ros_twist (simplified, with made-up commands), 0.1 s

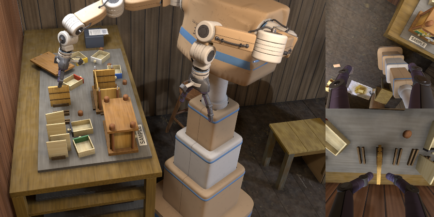R 550 -491 148, 23 -12 -97, 48 88 0, 28, tips 0 -23 146, 0 22 147. L 360 196 322, 0 0 -100, 0 -100 0, 126, tips 0 75 146, 0 -74 147. Base. Camera 1243 956 1205, -54 -58 -61, -75 66 4

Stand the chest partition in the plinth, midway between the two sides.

right_twist: {linear: {x: -0.011, y: -0.001, z: -0.002}, angular: {x: 0.00, y: 0.00, z: 0.00}}
right_gripper: {position: 0.028}
right_thumb: {thumb_x: 0.000, thumb_y: 0.000, thumb_z: 0.000}
right_index: {index_x: 0.000, index_y: 0.000, index_z: 0.000}
left_twist: {linear: {x: 0.000, y: 0.000, z: 0.000}, angular: {x: 0.00, y: 0.00, z: 0.00}}
left_gripper: {position: 0.126}
left_thumb: {thumb_x: 0.000, thumb_y: 0.000, thumb_z: 0.000}
left_index: {index_x: 0.000, index_y: 0.000, index_z: 0.000}
cmd_vel: {linear: {x: 0.000, y: 0.000}, angular: {z: 0.00}}
